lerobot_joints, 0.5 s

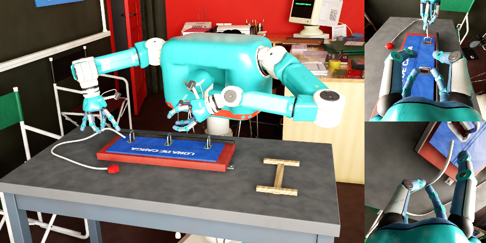R joints 70 52 -52 95 89 -95 47, 493 -209 64, -2 15 -99, 99 13 0, 3, tips 0 -8 123, 79 0 121, 0 9 122, -85 0 117. L joints 50 61 -52 134 -122 31 -26, 403 59 117, 35 -85 -39, -55 -53 65, 44, tips 0 29 123, 29 0 123, 0 -29 123, -28 0 123. Torso joints 385. Base. Camera 1443 812 578, -77 -54 -34, -56 83 -4
{"right_j1.pos": 69.8, "right_j2.pos": 51.9, "right_j3.pos": -52.3, "right_j4.pos": 94.9, "right_j5.pos": 88.7, "right_j6.pos": -94.7, "right_j7.pos": 47.4, "right_grip.pos": 2, "right_thumb_x.pos": 0.0, "right_thumb_y.pos": -7.7, "right_thumb_z.pos": 122.8, "right_index_x.pos": 78.5, "right_index_y.pos": 0.0, "right_index_z.pos": 120.9, "right_middle_x.pos": 0.0, "right_middle_y.pos": 8.8, "right_middle_z.pos": 122.5, "right_ring_x.pos": -85.5, "right_ring_y.pos": 0.0, "right_ring_z.pos": 117.2, "left_j1.pos": 50.0, "left_j2.pos": 61.4, "left_j3.pos": -51.5, "left_j4.pos": 133.8, "left_j5.pos": -122.0, "left_j6.pos": 31.4, "left_j7.pos": -25.9, "left_grip.pos": 35, "left_thumb_x.pos": 0.0, "left_thumb_y.pos": 28.9, "left_thumb_z.pos": 123.1, "left_index_x.pos": 29.0, "left_index_y.pos": 0.0, "left_index_z.pos": 122.8, "left_middle_x.pos": 0.0, "left_middle_y.pos": -28.7, "left_middle_z.pos": 122.8, "left_ring_x.pos": -28.4, "left_ring_y.pos": 0.0, "left_ring_z.pos": 122.9, "t1.pos": 384.5, "forward.pos": 0.0, "left.pos": 0.0, "turn_left.pos": 0.0}

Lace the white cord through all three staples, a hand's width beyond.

{"right_j1.pos": 69.8, "right_j2.pos": 53.5, "right_j3.pos": -52.5, "right_j4.pos": 95.6, "right_j5.pos": 87.9, "right_j6.pos": -95.7, "right_j7.pos": 49.1, "right_grip.pos": 0, "right_thumb_x.pos": 0.0, "right_thumb_y.pos": -4.5, "right_thumb_z.pos": 121.6, "right_index_x.pos": 84.3, "right_index_y.pos": 0.0, "right_index_z.pos": 117.5, "right_middle_x.pos": 0.0, "right_middle_y.pos": 4.1, "right_middle_z.pos": 120.4, "right_ring_x.pos": -88.5, "right_ring_y.pos": 0.0, "right_ring_z.pos": 115.2, "left_j1.pos": 50.0, "left_j2.pos": 61.4, "left_j3.pos": -51.5, "left_j4.pos": 133.8, "left_j5.pos": -122.0, "left_j6.pos": 31.5, "left_j7.pos": -25.9, "left_grip.pos": 35, "left_thumb_x.pos": 0.0, "left_thumb_y.pos": 28.2, "left_thumb_z.pos": 123.0, "left_index_x.pos": 29.1, "left_index_y.pos": 0.0, "left_index_z.pos": 122.7, "left_middle_x.pos": 0.0, "left_middle_y.pos": -28.8, "left_middle_z.pos": 122.8, "left_ring_x.pos": -28.5, "left_ring_y.pos": 0.0, "left_ring_z.pos": 122.8, "t1.pos": 384.5, "forward.pos": 0.0, "left.pos": 0.0, "turn_left.pos": 0.0}
